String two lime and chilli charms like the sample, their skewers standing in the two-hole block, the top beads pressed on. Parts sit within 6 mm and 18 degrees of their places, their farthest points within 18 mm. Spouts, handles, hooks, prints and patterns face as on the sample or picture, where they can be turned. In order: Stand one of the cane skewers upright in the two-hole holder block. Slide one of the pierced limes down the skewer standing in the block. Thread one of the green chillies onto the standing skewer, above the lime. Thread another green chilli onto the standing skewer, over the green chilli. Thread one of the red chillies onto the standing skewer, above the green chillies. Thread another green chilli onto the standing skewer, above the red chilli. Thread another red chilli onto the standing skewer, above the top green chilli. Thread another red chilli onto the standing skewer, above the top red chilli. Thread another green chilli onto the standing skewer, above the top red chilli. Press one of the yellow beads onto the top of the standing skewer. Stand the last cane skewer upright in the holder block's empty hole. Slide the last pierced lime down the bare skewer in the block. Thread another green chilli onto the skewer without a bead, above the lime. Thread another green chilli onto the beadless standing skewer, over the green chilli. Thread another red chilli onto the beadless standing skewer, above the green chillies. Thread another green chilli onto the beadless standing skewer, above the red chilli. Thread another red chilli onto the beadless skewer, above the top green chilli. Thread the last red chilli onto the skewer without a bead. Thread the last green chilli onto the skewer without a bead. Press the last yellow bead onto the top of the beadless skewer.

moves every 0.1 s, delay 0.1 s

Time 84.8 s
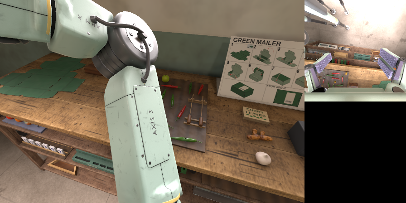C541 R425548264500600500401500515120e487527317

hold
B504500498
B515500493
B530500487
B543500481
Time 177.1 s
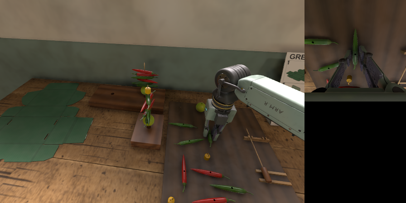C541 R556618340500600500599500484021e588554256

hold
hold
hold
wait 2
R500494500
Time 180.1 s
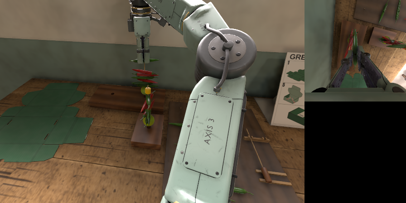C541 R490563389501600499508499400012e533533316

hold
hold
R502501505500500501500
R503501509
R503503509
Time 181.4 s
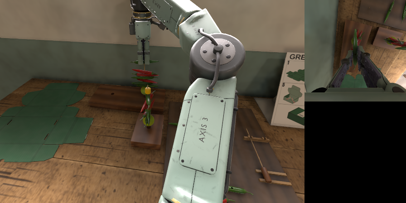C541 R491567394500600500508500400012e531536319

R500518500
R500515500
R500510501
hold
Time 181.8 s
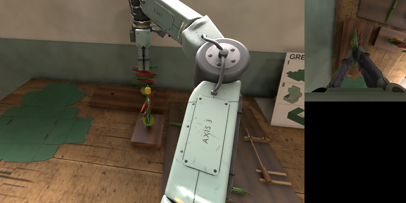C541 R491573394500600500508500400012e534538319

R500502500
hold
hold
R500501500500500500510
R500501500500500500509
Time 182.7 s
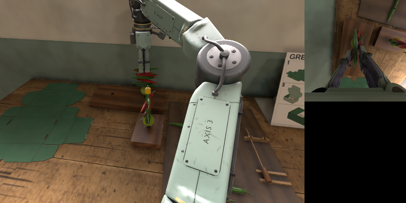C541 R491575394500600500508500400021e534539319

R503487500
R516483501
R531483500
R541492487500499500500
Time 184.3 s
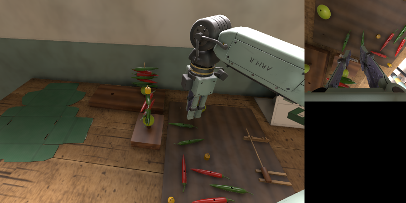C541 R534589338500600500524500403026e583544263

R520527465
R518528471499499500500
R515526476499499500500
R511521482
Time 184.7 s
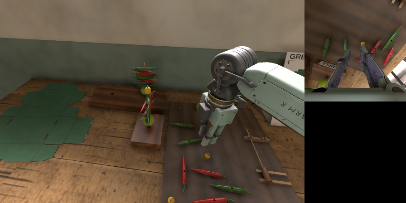C541 R543600322500600500527501404026e588555244

R507514490
R503507496
R501502499
hold
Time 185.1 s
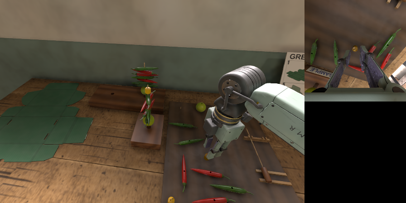C541 R547607316500600500527500404026e589559238

hold
R500505500
R499512501
R499518501
R499521500
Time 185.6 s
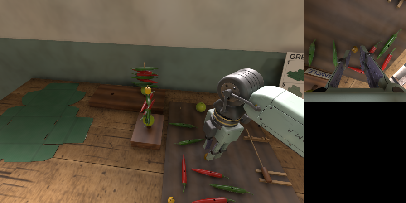C541 R547610316500600499527499404026e590560238

R500518499
R500512500
R500506500
hold
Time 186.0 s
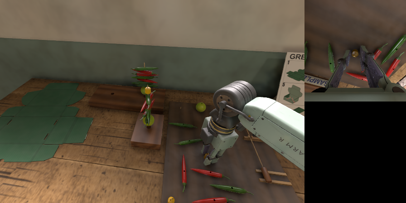C541 R547617316500600499527500404026e590563238

hold
R500499500500500500485
hold
hold
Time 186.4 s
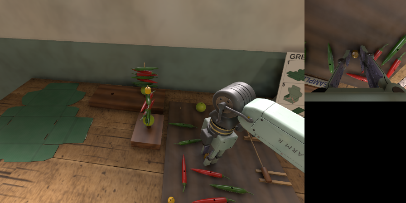C541 R547617316500600499527500404023e590563238

hold
hold
hold
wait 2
R500494500
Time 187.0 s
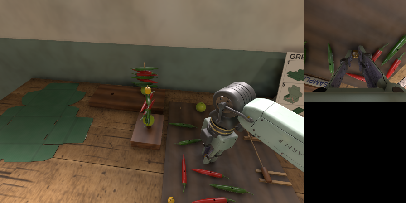C541 R547617316500600499527500404016e590563238

R500485501
R499471503e498488504
R496460506500499500500e497483509
R490458512500491500500e496481520
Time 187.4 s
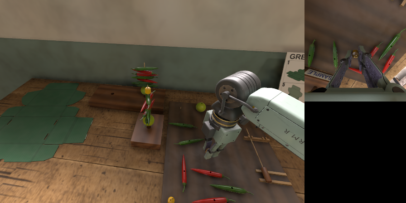C541 R546608317500600500527500404016e590560238

R484459520500483500500e496482531
R480464527500478500500e494485541
R476467532500476500500e492486547
R473467535501475500500
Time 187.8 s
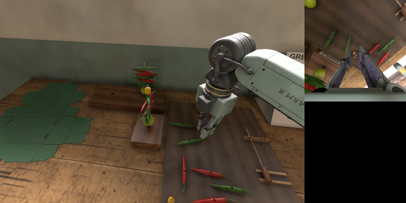C541 R539591327500600500552500414016e588552251

R473468536501475500500
R473469537501474500500
R473472537500475500500
R472475537500475500500
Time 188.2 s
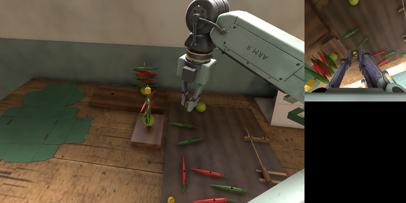C541 R527577342500600500580500440016e581547273

R472477537501475500500
R472480537501475500500
R473483537501475500500
R471486540501475500500
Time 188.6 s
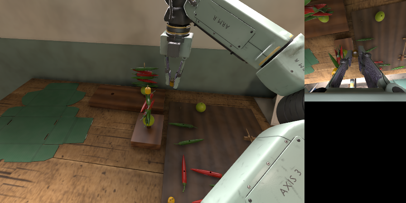C541 R515567359500600499597500474016e569543292

R469488542502476500500
R469491541502480500500
R471495539501485499500
R473499537501492499500
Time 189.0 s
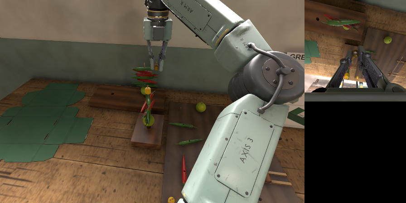C541 R502562376499600499600501507016e552541309

R476502534
R483503526
R489503516
R496502508
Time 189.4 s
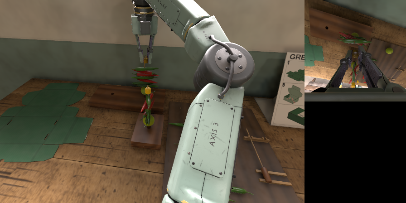C541 R492562389500600500599500512016e535540319

hold
hold
hold
R499501505
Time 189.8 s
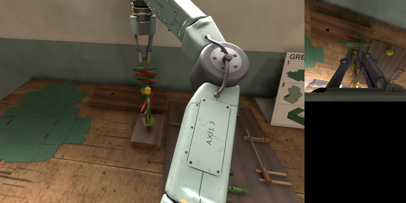C541 R492563390500600501599500512016e533540320

R498501509499500500500
R498502509
R499503507
R500503504
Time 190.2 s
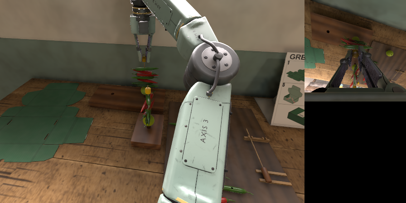C541 R491563393500600499599500512016e530541322

R500504501
R500505500
R500506500
R500508500
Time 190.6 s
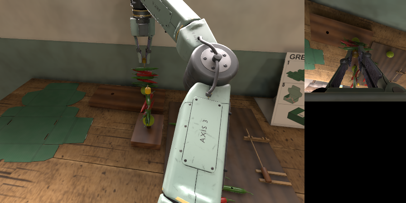C541 R491565394500600500599500512016e530542322

R501509499
R500507499
R500504500
R500504501
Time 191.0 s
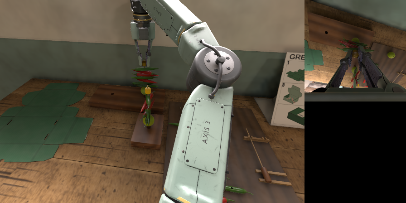C541 R491568394500600500599500512016e532543322

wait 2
R500501501
R500499501
R500497500
R500495500
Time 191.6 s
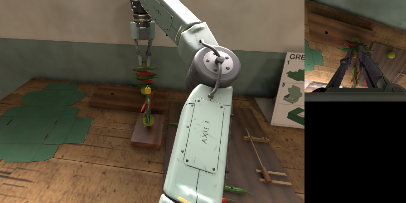C541 R491568394500600499599500512016e531543322

hold
hold
hold
R500502499
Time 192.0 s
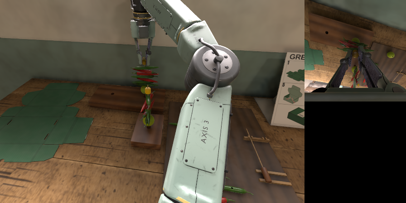C541 R491567394500600500599500512016e531542322

R500504499
hold
R500501501500500500510
R500500500
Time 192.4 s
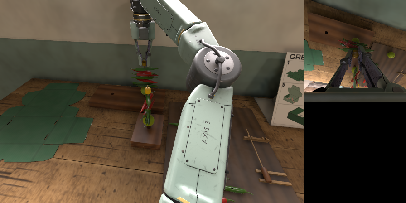C541 R491568394500600500599500512016e532543322

hold
hold
R500499500
R500494498
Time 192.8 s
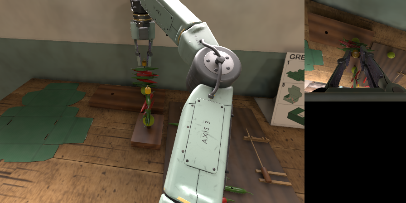C541 R491568394500600500599500512026e532543322

R501490494
R503489479
R507491464
R518494454499501500500e542501478
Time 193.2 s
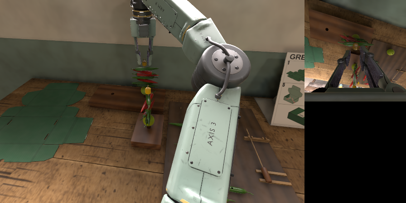C541 R492564388500600500599500512026e534541320

R530498453497502500500e545503474
R542503457494503500500e544501469
R549506463493504500495e540498465
R553508465493505500500e538498461
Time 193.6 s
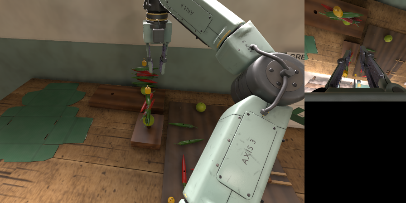C541 R506564369501600496600500508026e553541308

R553509465493504500500e534498460
R553511465493504500500e531499459
R553513466493505500500e528500458
R552516467493505500500e525502459
